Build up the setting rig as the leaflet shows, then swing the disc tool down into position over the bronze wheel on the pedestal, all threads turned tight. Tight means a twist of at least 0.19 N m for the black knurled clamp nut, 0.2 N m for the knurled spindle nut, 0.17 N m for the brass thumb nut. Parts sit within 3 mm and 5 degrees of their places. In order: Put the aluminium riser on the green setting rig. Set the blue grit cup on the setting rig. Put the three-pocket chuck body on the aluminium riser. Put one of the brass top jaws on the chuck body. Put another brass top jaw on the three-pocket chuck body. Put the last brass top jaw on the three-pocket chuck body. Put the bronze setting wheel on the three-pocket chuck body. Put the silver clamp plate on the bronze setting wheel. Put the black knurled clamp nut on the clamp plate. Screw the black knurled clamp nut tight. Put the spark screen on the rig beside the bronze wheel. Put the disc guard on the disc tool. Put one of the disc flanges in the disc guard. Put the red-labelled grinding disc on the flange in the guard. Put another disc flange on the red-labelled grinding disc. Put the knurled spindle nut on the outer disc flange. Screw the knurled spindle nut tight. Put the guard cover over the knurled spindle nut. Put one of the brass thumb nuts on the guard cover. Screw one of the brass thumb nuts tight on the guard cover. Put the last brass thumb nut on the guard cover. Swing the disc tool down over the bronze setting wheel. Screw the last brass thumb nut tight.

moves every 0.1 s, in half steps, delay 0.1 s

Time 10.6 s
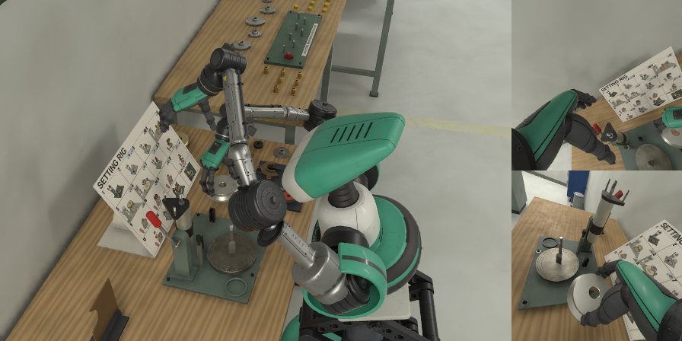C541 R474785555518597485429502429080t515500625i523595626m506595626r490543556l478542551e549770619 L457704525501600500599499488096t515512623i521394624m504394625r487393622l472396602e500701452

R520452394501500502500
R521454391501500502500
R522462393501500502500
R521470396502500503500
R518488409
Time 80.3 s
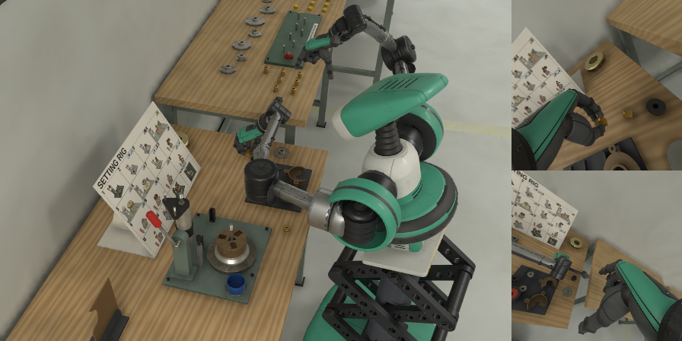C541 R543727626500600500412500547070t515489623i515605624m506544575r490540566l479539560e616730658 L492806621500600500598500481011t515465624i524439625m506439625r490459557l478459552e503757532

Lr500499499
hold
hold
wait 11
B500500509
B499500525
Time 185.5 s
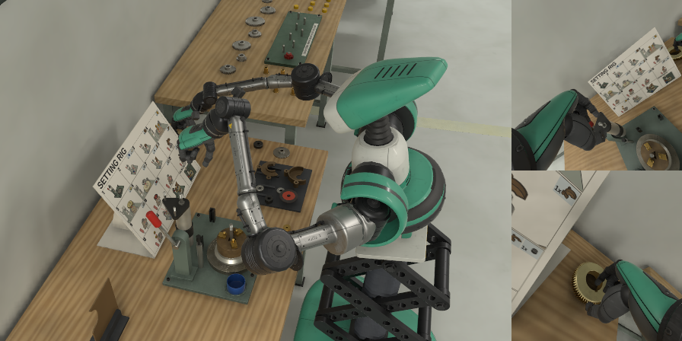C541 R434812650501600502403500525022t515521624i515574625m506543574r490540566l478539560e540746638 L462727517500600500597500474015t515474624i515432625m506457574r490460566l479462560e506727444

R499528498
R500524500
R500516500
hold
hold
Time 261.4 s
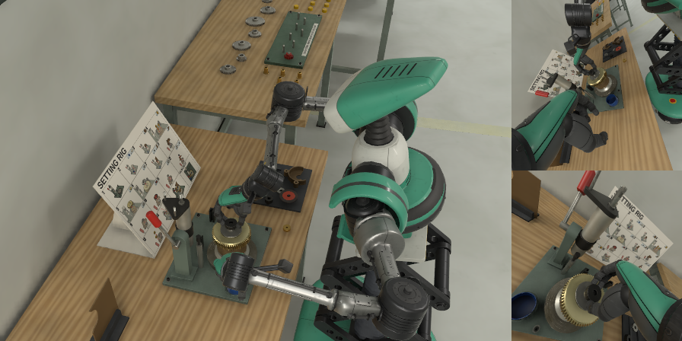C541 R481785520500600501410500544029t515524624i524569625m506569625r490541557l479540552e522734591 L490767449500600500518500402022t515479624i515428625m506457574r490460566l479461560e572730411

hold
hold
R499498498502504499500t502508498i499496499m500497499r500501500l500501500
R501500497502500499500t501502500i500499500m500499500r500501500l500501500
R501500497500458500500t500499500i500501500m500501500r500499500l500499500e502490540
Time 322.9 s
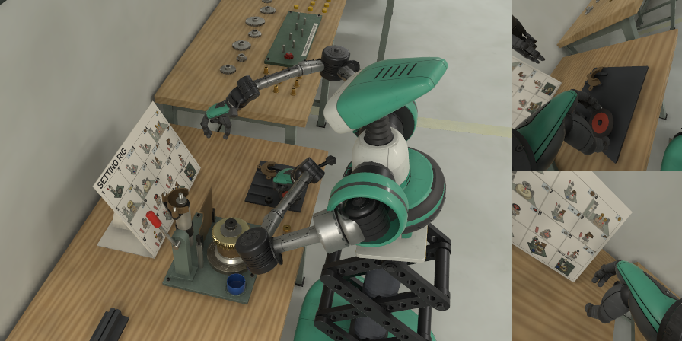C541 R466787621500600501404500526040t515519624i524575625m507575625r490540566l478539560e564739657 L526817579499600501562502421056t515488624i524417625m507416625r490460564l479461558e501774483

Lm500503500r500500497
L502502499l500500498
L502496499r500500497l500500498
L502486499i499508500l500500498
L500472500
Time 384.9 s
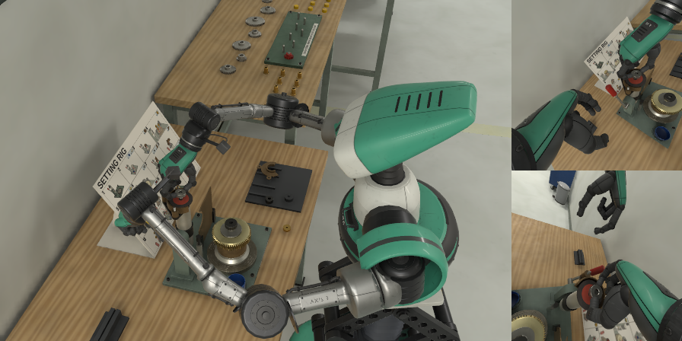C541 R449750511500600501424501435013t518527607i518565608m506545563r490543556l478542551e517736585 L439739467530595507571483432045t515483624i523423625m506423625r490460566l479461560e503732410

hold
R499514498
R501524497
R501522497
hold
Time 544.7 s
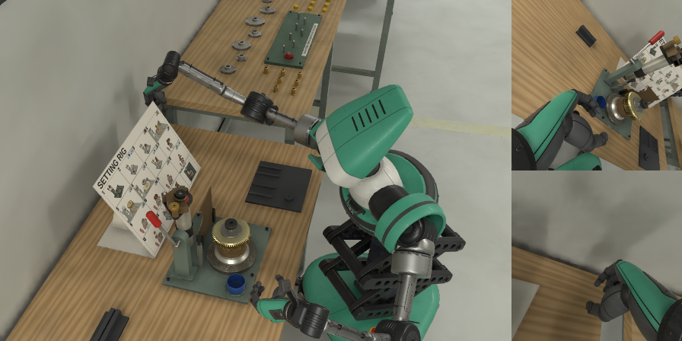C541 R411792659515598487415520548019t515523624i515571625m506543575r490541566l479539560e500778647 L509789468499530595585450517038t515480624i523427625m506426625r490460566l479461559e592817446

hold
hold
R500498500e504490507
Re506484510
Re510482513
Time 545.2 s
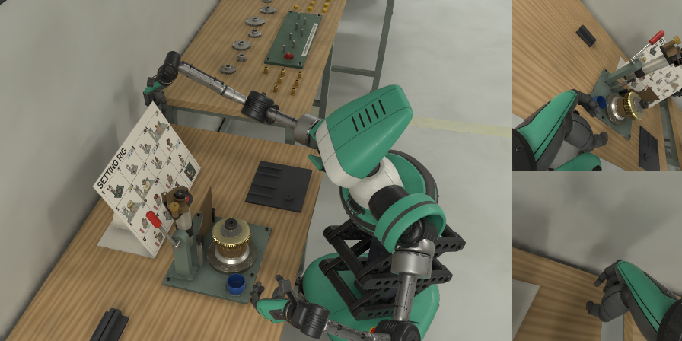C541 R411792659515598487415519548019t515523624i515571625m506543575r490541566l479539560e500778647 L509789468499530595585450517038t515480624i523427625m506427625r490460566l479461559e592817446

R501498497e510480513
Re509482511
Re508484509
R500498500e507484508
Re507484508
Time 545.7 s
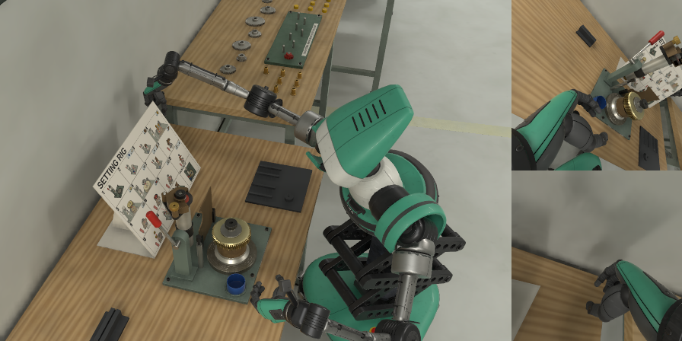C541 R411792659515598487415519548019t515523624i515571625m506543575r490541566l479539560e502773650 L509789468499530595585450517038t515480624i523427625m506427625r490460566l479461559e592817446

Re507480508
hold
Re507480505 Le500498500
hold
hold
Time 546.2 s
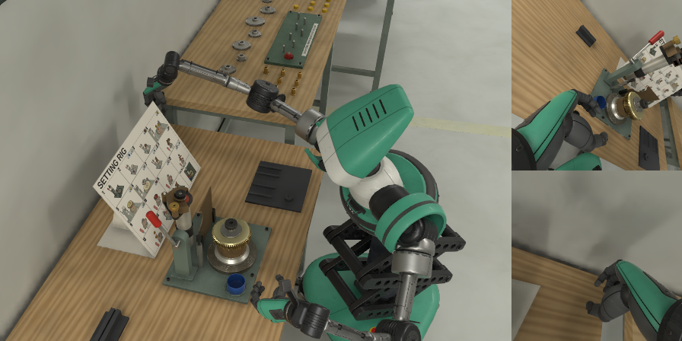C541 R411792659515598487415519549019t515523624i515571625m506543575r490541566l479539560e504768652 L509789468499530595585450517038t515480624i523427625m506427625r490460566l479461559e593817446

Re503494501
hold
hold
hold
hold
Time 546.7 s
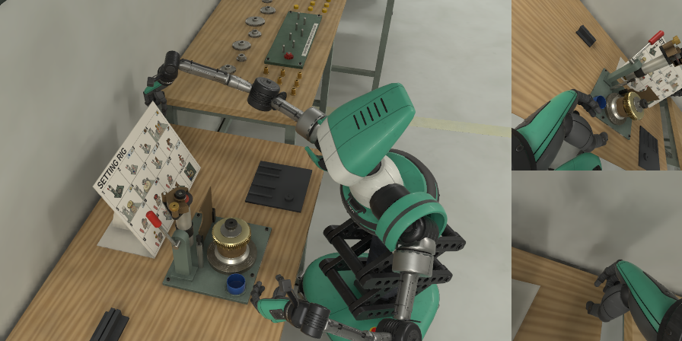C541 R411792659515598487415519548019t515523624i515571625m506543575r490541566l479539560e505767652 L509789468499530595585450517038t515480624i523427625m506427625r490460566l479461559e593817446

R494506485484496504500
R489516472468494509500
R484522463461492513500
R481522458460492514500
R480524454460492514500
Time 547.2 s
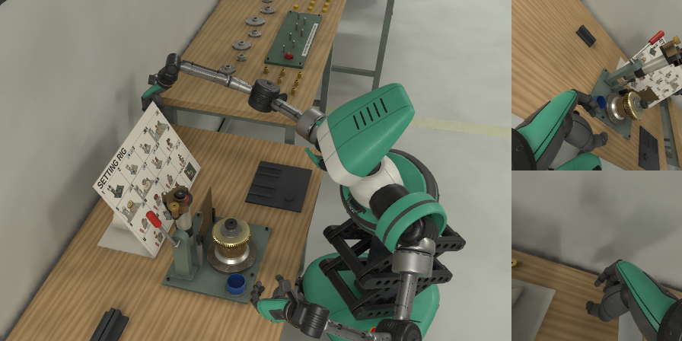C541 R407796652509593465411523539019t515523624i515571625m506543575r490541566l479539560e506771654 L509789468499530595585450517038t515480624i523427625m506427625r490460566l479461559e593817446

R479526450460492514500
R478528446461490516500
R476530442462490517500
R474532439463490516500
R473534437467492514500
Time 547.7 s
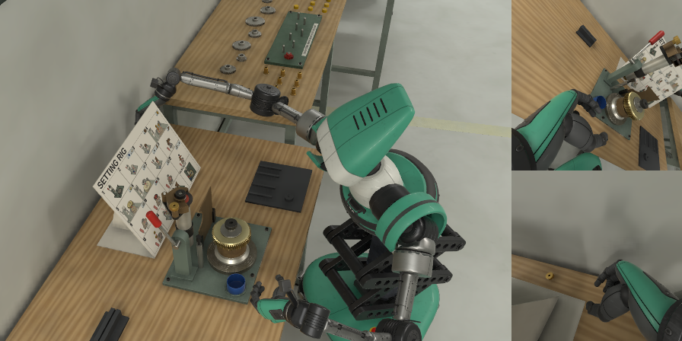C541 R402802638502580439406522525019t515523624i515571625m506543575r490541566l479539560e507776656 L509789468499530595585450517038t515480624i523427625m506427625r490460566l479461559e593817446

R474532441473494513500
R479526450479494512500
R488516470
R496506489
hold
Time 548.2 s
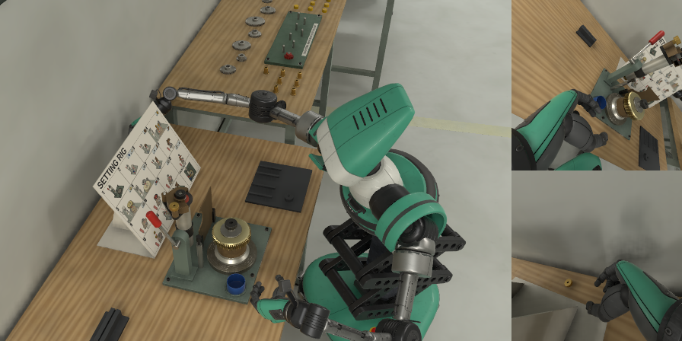C541 R397808627499568427403517517019t515523624i515571625m506543575r490541566l479539560e505781653 L509789468499530595585450517038t515480624i523427625m506427625r490460566l479461559e593817446

hold
R492508482495500503500
R482516464490498506500
R478522453491498508500
R480522454493498508500
R482522453495500507500
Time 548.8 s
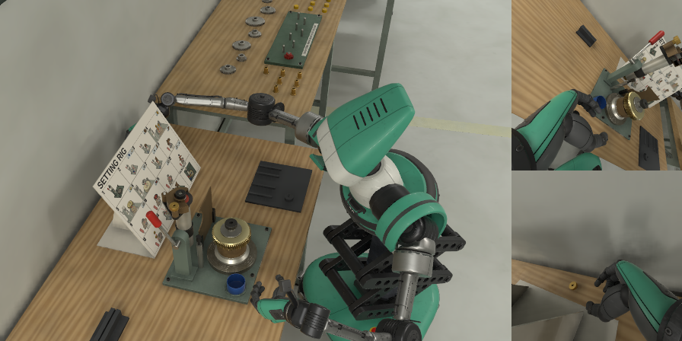C541 R394811621498564424402515515019t515523624i515571625m506543575r490541566l479539560e503783651 L509789468499530595585450517038t515480624i523427625m506427625r490460566l479461559e593817446

R481522455498500508500
R481522455499500507500
R483520459501500506500
R490512474
hold
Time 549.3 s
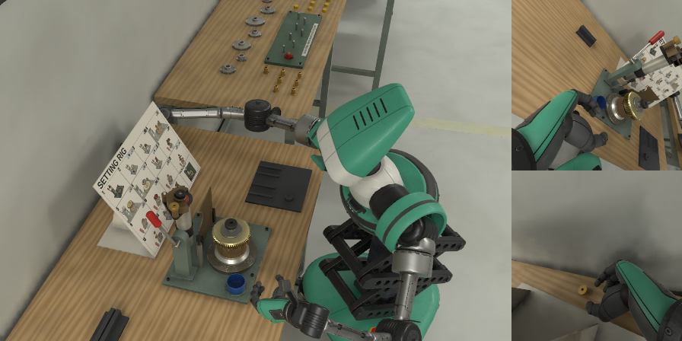C541 R389816609495563423401509514019t515523624i515571625m506543575r490541566l479539560e500787646 L509789468499530595585450517038t515480624i523427625m506426625r490460566l479461559e593817446

hold
hold
hold
R499506489501504506500
R494512478505506509500
R491516473507504508500
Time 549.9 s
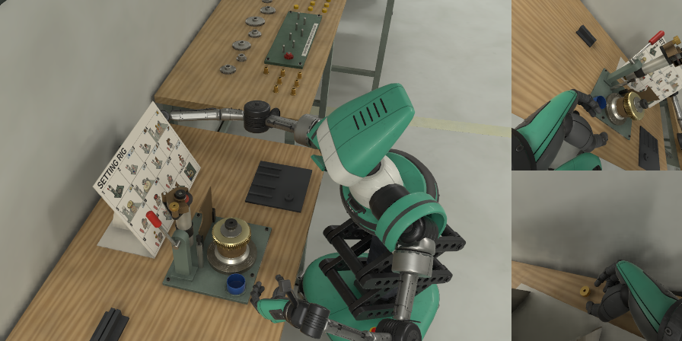C541 R388817607493563423401507515019t515523624i515571625m506543575r490541566l479539560e500787646 L509789468499530595585450517038t515480624i523427625m506427625r490460566l479461559e593817446

R489514472506502506500
R489514472505502504500
R492512474505502504500
R496504484
hold
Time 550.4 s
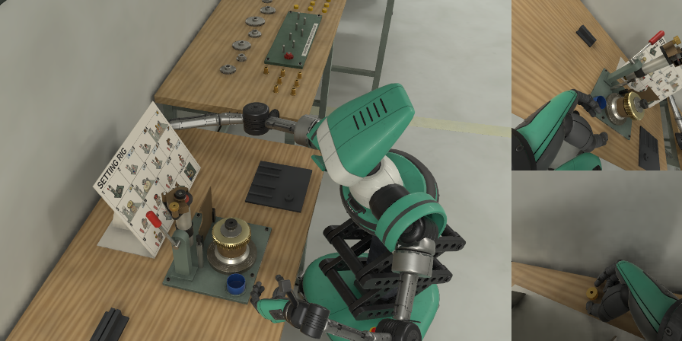C541 R385821600487567427402501518019t515523624i515571625m506543575r490541566l479539560e499789644 L509789468499530595585450517038t515480624i523427625m506426625r490460566l479461559e593817446

hold
R501500502t500503500i500498500
Rt500509500i500493500
Rt500503500i500496500
Rt500505499i500495499m500500499r500500499l500500499
Rt501510498i502491498m500500497r500500497l501500497
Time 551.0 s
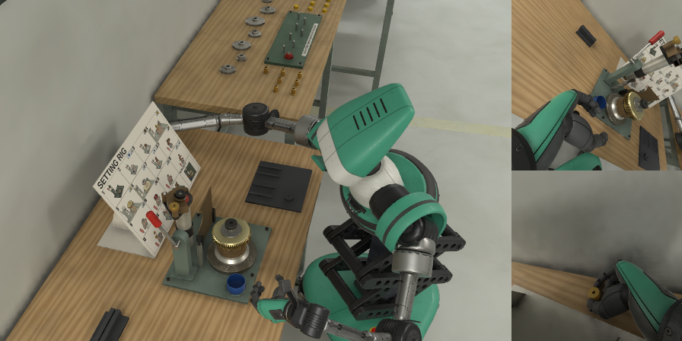C541 R385821600487567427402501518012t515528624i515566625m506543575r490541566l479539560e499789644 L509789468499530595585450517038t515480624i523427625m506427625r490460566l479461559e593817446

Rt501514496i502487496
Rm500500497r500500497l501501497
Rt501513496m500500497r500500497l501500497
Ri501488497m500500497
Rm500500497r500500497l500500498
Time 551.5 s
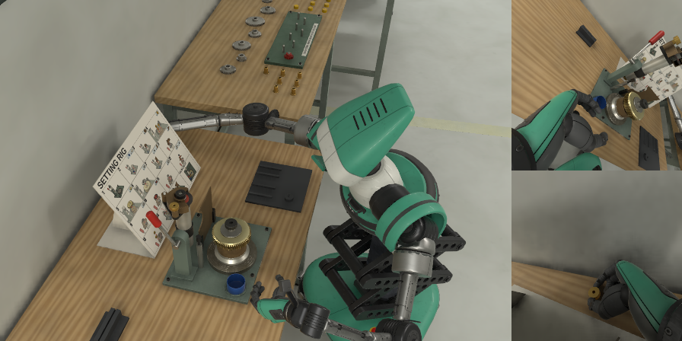C541 R385822600487567427402501518009t515530624i516565625m506544570r491540562l479539555e499789644 L509789468499530595585450517038t515480624i523427625m506427625r490460566l479461559e593817446

Rm500500497r499500497l500500498
hold
Rt501512497i502487496m500500497r500501497l500501498
hold
R503492510499500498500m500500497r500501498
R510480529494498494500
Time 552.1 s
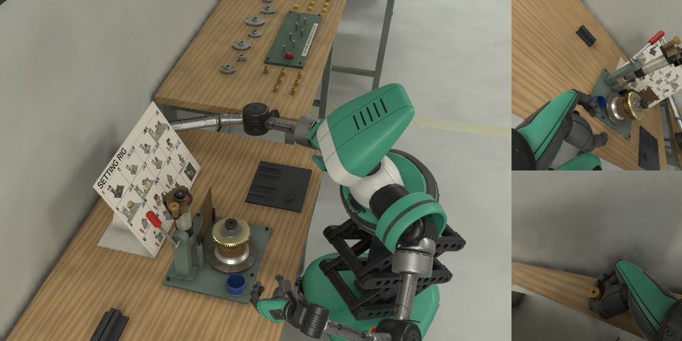C541 R385821600487567427402501518009t515530624i515565625m507544565r490541557l479540552e499789644 L509789468499530595585450517038t515480624i523427625m506427625r490460566l479461559e593817446

R519468554492496491500m500501498r499501499l500501499
R527462572491496489500
R531458579496498489500
R534458580502500487500
R533456578509502488500e521468529
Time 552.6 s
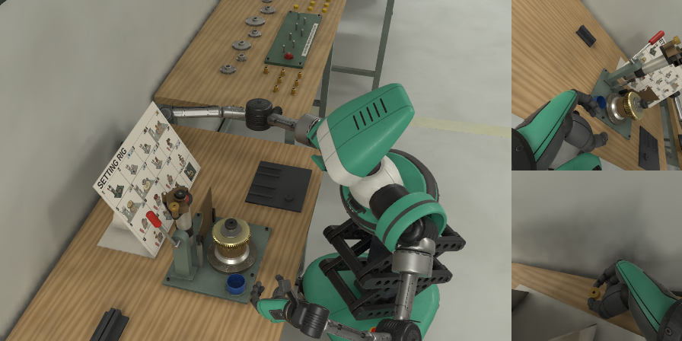C541 R391813615494564423402510516009t515530624i515564625m507545563r490542556l478541551e503785651 L509789468499530595585450517038t515480624i523427625m506427625r490460566l479461559e593817446

R533456578515504487500
R533456578522508485500
R535458577530510483500
R533458573534510483500
R530462568538510483500
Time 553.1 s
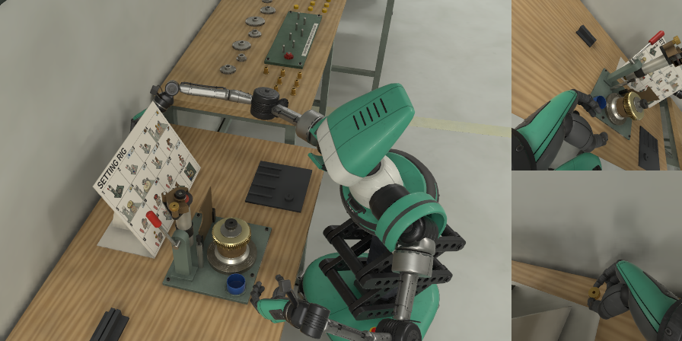C541 R399804633498575433405518524009t515530624i515564625m507545563r490542556l478541551e507779656 L509789468499530595585450517038t515480624i523427625m506427625r490460566l479461559e593817446

R526466561539510484500
R523468553541510483500
R523470549540508486500
R520472544539504487500
R523464540530494492500
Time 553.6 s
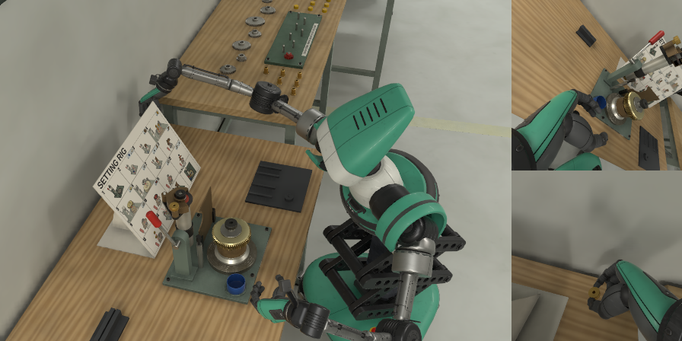C541 R406796651505593464410520540009t515530624i515564625m507545563r490542556l478541551e506772655 L509789468499530595585450517038t515480624i523427625m506427625r490460566l479461559e593817446

R527446535516476500500
R535430526504462507500
R543424510498456508500
R549422493498458508500
R553424479498460508500
